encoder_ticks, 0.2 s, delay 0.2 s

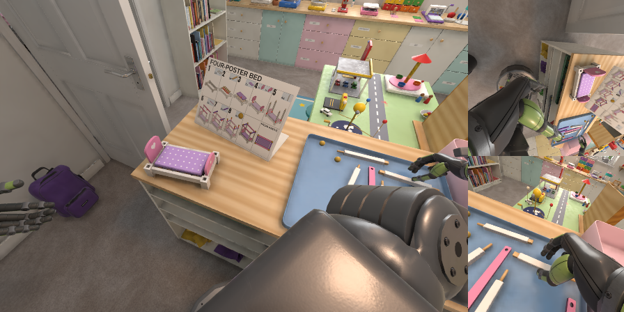R joints -49 42 83 51 86 -62 -23, 9 -793 64, 31 17 -94, 46 -89 -1, 28, tips 15 25 124, 24 68 125, 6 68 125, -10 40 66, -21 39 59. L joints -66 135 43 80 162 -62 72, 503 172 247, -24 -95 -18, -18 -14 97, 96, tips 15 12 123, 21 -106 124, 4 -106 125, -13 -107 122, -28 -104 102. Torso joints 454. Base. Head -37 49. Camera 82 -49 620, 52 -39 -76, -61 -80 0
1489,2528,2993,2632,3032,1347,1782,28,15,25,124,24,68,125,6,68,125,-10,40,66,-21,39,59,1302,3583,2533,2956,3893,1340,2863,96,15,12,123,21,-106,124,4,-106,125,-13,-107,122,-28,-104,102,454,0,0,2048,1624,2611

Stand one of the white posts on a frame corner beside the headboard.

1514,2570,2996,2515,3045,1351,1699,28,15,25,124,24,68,125,6,68,125,-10,40,66,-21,38,59,1302,3582,2533,2956,3893,1339,2862,96,15,12,123,21,-106,124,4,-106,125,-13,-107,122,-28,-104,102,454,0,0,2048,1624,2611
